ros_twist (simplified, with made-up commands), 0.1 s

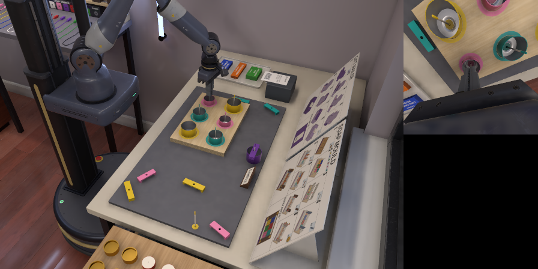R 466 215 83, 0 0 -100, -18 -98 0, 2. Base. Camera 915 -949 971, -29 69 -67, 92 38 0

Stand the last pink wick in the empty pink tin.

twist: {linear: {x: -0.004, y: 0.001, z: -0.004}, angular: {x: -0.03, y: 0.01, z: 0.00}}
gripper: {position: 0.019}
cmd_vel: {linear: {x: 0.000, y: 0.000}, angular: {z: 0.00}}
